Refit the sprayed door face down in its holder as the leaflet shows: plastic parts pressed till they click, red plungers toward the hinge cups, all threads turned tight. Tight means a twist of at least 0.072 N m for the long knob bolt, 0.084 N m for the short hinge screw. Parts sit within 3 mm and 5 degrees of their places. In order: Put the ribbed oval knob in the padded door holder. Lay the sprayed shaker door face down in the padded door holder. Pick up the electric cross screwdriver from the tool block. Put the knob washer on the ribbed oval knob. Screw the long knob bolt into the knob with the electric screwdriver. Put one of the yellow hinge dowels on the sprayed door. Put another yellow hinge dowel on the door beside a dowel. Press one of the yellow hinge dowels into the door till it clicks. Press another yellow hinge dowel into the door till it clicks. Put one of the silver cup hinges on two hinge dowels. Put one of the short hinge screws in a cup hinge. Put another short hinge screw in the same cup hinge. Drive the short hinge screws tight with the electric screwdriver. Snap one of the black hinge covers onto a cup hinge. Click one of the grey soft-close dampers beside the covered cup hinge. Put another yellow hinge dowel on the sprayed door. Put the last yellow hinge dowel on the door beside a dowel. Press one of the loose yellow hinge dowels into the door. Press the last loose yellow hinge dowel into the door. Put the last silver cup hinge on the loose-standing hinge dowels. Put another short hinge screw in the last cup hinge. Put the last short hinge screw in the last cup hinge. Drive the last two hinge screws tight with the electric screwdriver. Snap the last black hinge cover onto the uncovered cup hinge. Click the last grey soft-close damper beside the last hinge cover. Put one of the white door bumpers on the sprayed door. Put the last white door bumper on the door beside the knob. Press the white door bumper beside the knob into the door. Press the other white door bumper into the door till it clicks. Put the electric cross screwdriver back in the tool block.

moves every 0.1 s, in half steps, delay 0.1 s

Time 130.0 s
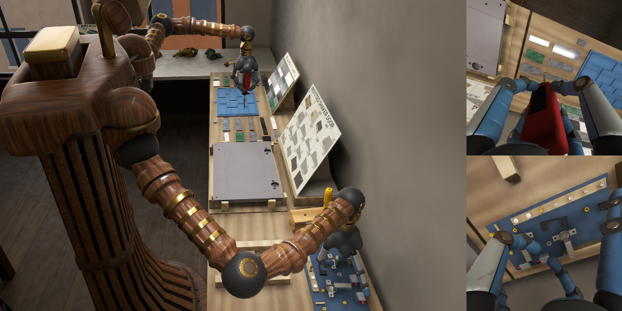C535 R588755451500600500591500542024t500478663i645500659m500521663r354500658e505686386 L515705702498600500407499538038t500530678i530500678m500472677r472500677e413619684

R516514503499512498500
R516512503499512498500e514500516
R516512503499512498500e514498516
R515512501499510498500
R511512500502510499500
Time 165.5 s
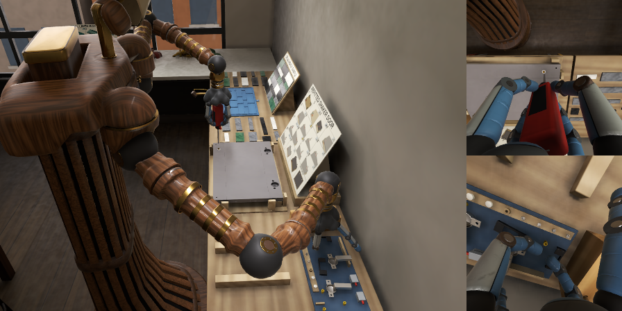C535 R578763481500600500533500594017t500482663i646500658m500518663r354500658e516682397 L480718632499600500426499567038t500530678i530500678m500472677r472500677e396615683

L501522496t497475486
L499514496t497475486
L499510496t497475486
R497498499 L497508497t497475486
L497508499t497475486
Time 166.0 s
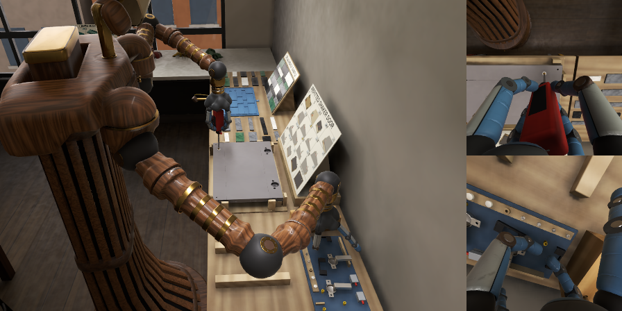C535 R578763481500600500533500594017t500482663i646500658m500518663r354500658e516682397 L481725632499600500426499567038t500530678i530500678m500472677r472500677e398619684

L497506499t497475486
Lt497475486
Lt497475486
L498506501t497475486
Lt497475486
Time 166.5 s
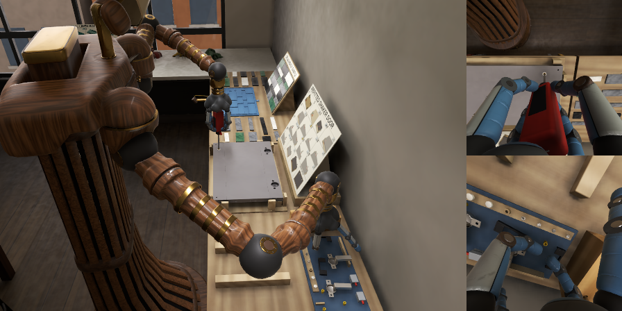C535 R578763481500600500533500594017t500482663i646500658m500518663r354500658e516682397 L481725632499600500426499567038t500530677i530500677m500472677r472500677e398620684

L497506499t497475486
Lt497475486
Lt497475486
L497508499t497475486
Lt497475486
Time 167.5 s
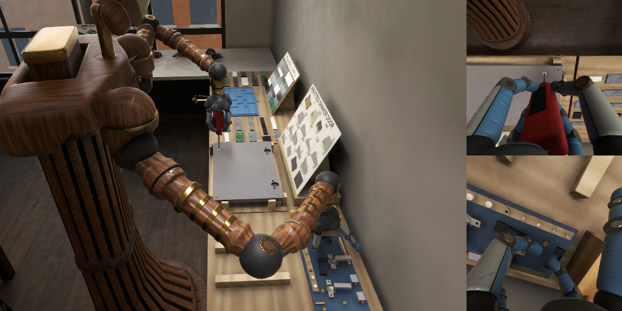C535 R578763481500600500533500594017t500482663i646500658m500518663r354500658e516683397 L481726632499600500426499567038t500530677i530500677m500472677r472500677e398620684

Lt497475486
Lt497475486
Lt497475486
Lt497475486
L496506499t497475486
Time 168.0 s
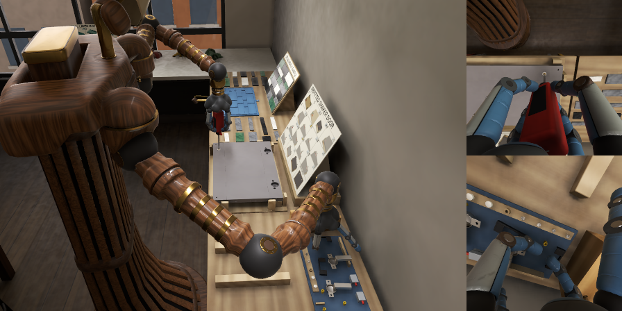C535 R578763481500600500533500594017t500482663i646500658m500518663r354500658e516683397 L481726632499600500426499567038t500530677i530500677m500472677r472500677e398621684

Lt497475486e508500499
L497506499t497475486
Lt497475486
Lt497475486
Lt497475486
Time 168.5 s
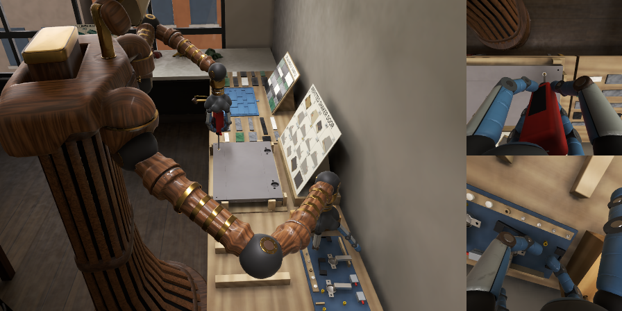C535 R578763481500600500533500594017t500482663i646500658m500518663r354500658e516683397 L481726632499600500426499567038t500530677i530500677m500472677r472500677e399620684

Lt497475486
Lt497475486
Lt497475486
L497508499t497475486
Lt497475486r538499475
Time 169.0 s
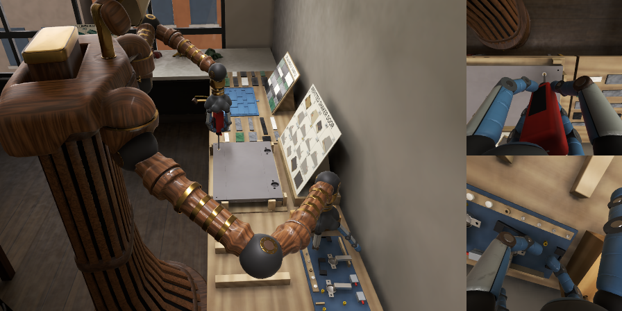C535 R578763481500600500533500594017t500482663i646500658m500518663r354500658e516683397 L481726632499600500426499567038t500530677i530499677m499472677r472500677e399620684

Lt497475486i460503472
Lt497475486
Lt497475486
Lt497475486i460504472
Lt497476486i460505472m508532481r537498476
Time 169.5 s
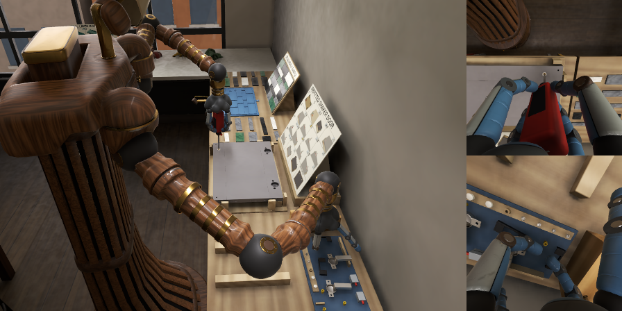C535 R578763481500600500533500594017t500482663i646500658m500518663r354500658e516683397 L481726632499600500425499567038t500529677i529498677m498472677r472500677e399620684

Lt497476486i460507472m510532481r537496476
Lt497477486i460510472m513531481r537492476
Lt497477487i461513473m515531482r537489477
Lt497477487i461515472m516530482r536488477
L498506501t497477487m517531482r536487477
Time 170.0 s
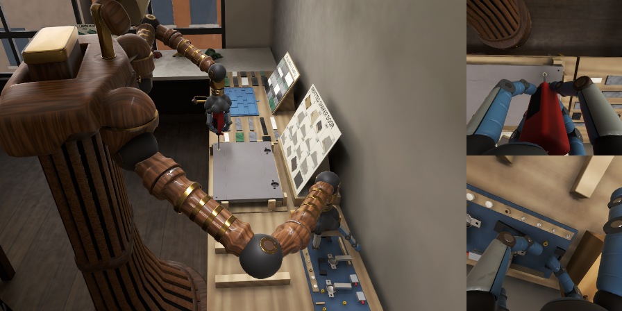C535 R578763481500600500533500594017t500482663i646500658m500518663r354500658e516683397 L481726631499600500425499566035t500528677i528493676m494473677r473506676e399620684

Lt497477487i461516472r536486477
Lt497477487i461517472m518531481r536485477
Lt497477487i461518472
Lt497477487i460519471m519531481r536484477
Lt496477487r536483477
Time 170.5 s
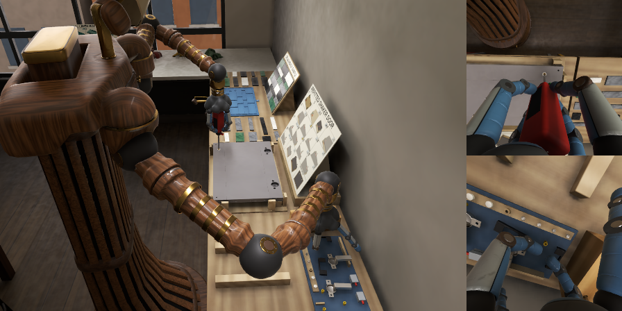C535 R578763481500600500533500594017t500482663i646500658m500518663r354500658e516683397 L481727632499600500424499565035t500528677i528494676m494473677r473505676e399620684

Lt496477487i460520471m520531481
Lt496477487r536482477
Lt496477488i460521471m520531481r536481477
Lt496477487
Lt496477487r535481476
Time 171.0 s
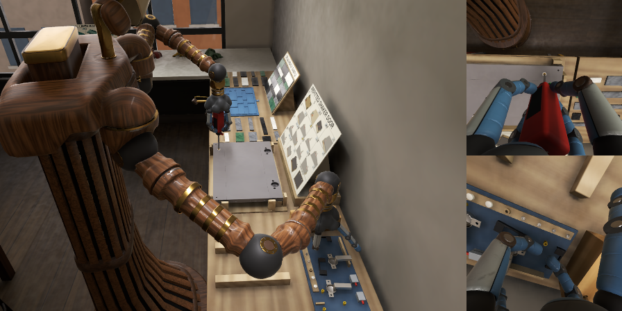C535 R578763481500600500533500594017t500482663i646500658m500518663r354500658e516683397 L481726632499600500424499565036t500528677i529495676m496473677r473504677e399620684

L497508499t496477487r535480476
Lt496477487i460521471
Lt496477487m514531481r535480476
Lt496477487m514530481r535486477
Lt496477487
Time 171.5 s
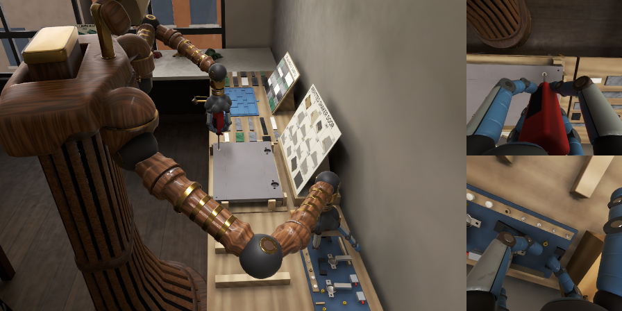C535 R578763481500600500533500594017t500482663i646500658m500518663r354500658e516683397 L481727632499600500424499565035t500529677i529496677m501473677r474498676e399620684

Lt496477486m513530481
Lt496476486
Lt496476486
Lt496476487
L497504499500504500500t496476487i460520472m512530481
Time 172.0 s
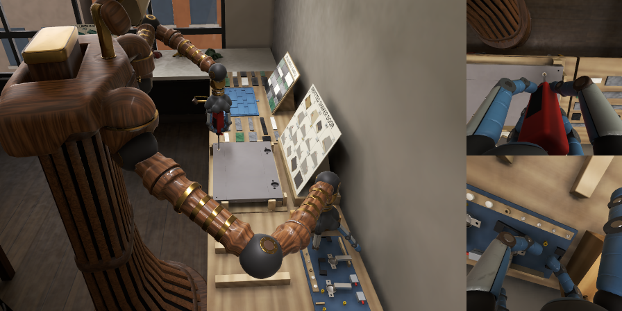C535 R578763481500600500533500594017t500482663i646500658m500518663r354500658e516683397 L481727632499600500424499565035t500529677i529496677m501473677r474498676e399620684

L497498499500502500500t496476487
L497496499500500500500t496476486r534487477
L496496499500498500500t496476486
L496498499501498497500t498487494i477511488m504516492r518497491
L497498499501500497500t500500501i499499500m499500500r500501500
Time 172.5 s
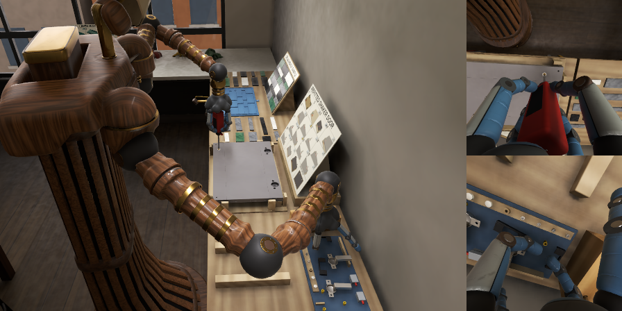C535 R578763481500600500533500594017t500482663i646500658m500518663r354500658e516683397 L481726632498600500422499562036t500529677i530498677m503473677r475497676e399620684

L497498499500502500500t500501500i500499500m499499500r499501500
L497500499500500500500t500501500i500499500m499499500r498500500
Lt500501499i500500499m500499499r498500499
L499500498500498500500t500502499i501500499m500498499
Lt500492497i487503495m498512495r511502496
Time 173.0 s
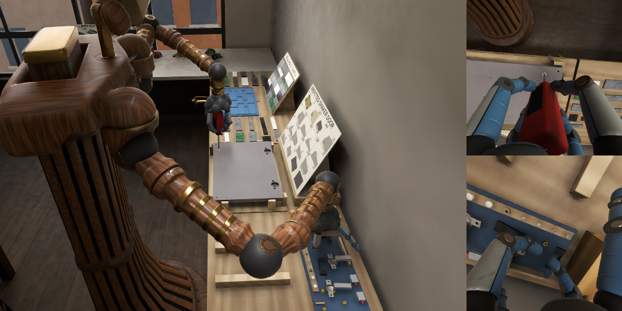C535 R578763481500600500533500594017t500482663i646500658m500518663r354500658e516682397 L481726632499600500421499561041t500532678i533497678m502471677r472498677e398620684

L497498499500498500500t500481492i472503487m498527487r526502487
L497496499500496500500t500474486i463503478m499536478r536502478
L497494499t500474485i465502478
L499492498502494499500i466502479m500532479r535500477
L499492496502490499500
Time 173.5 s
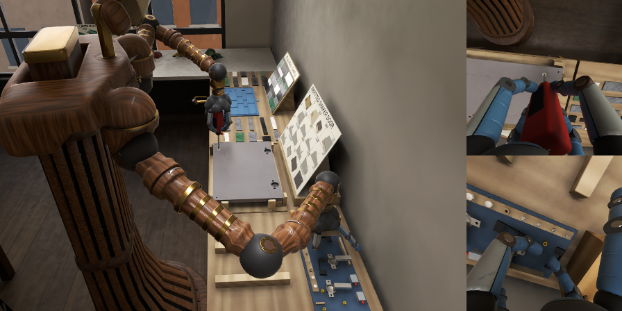C535 R578763481500600500533500594017t500482663i646500658m500518663r354500658e516683397 L481726632498600499419499559036t500530677i529498677m500475676r474499676e398620684

L499494496500490500500
L497494499500490500500
L497496499500488500500
L497496499500488500500
L497496499500488500500
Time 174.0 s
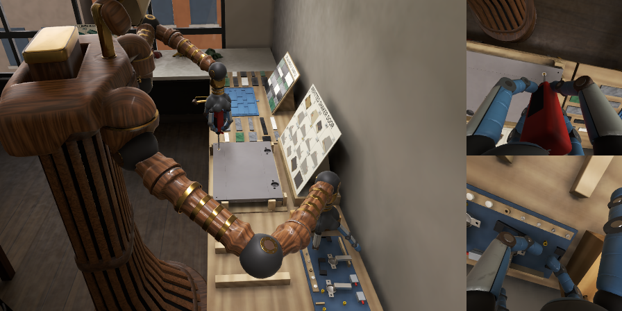C535 R578763481500600500533500594017t500482663i646500658m500518663r354500658e516682397 L481725632499600500414499550036t500530677i529498677m501475676r474499676e398620684

L497496499500488500500
L499496498500488500500e504494501
L499496498500488500500
L497496499500492500500m501532479r535499477
hold
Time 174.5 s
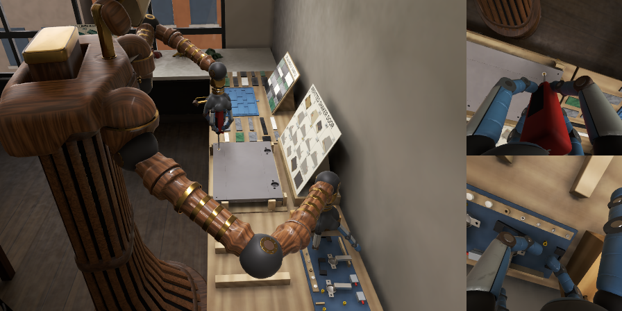C535 R578763481500600500533500594017t500482663i646500658m500518663r354500658e516683397 L481725632499600500408499540036t500530677i529498677m501475676r474499676e398620684

hold
hold
R496516499
R496532499 L499496496
R496532499
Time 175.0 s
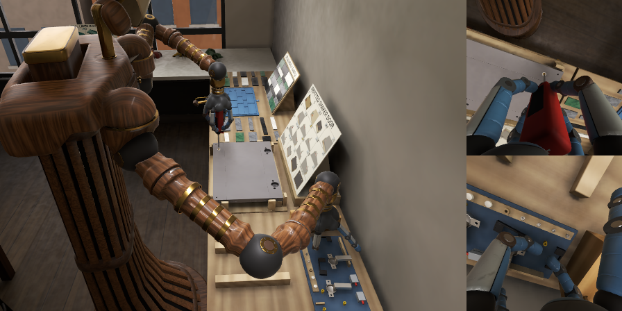C535 R578764481500600500533500594017t500482663i646500658m500518663r354500658e516683397 L481725632499600499408499539036t500530677i529498677m501475676r474499676e398620684

R496522499
R497516499
R499514498
R497508499
R497502499
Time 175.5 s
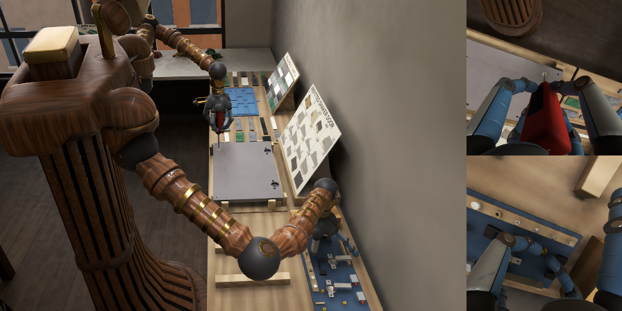C535 R577771481500600500533500594017t500482663i646500658m500518663r354500658e515687399 L481725632499600499408499539036t500530677i529498677m501475676r474499676e398620684

hold
Rt500503500m500497500
Rt500505500m500495500 Lm502532480
Rt500505500m500495500
Rt500505500m500495500
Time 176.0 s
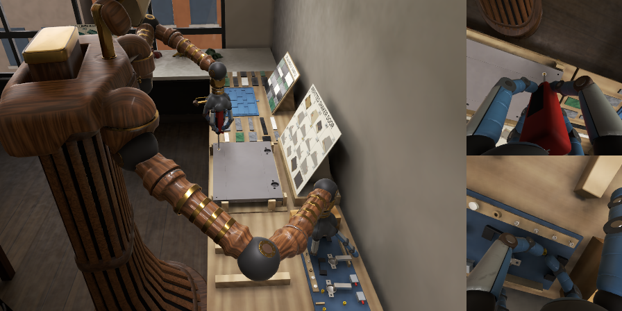C535 R577772481500600500533500594010t500485663i646500658m500515663r354500658e515687399 L481725632499600499408499539036t500530677i530498677m501475676r474499676e398620684

Rt500505500m500495500
Rt500505500m500495500
Rt500501499m500499499
Rt500501498i498500502m500498497r502500502
Ri497500503r504500503
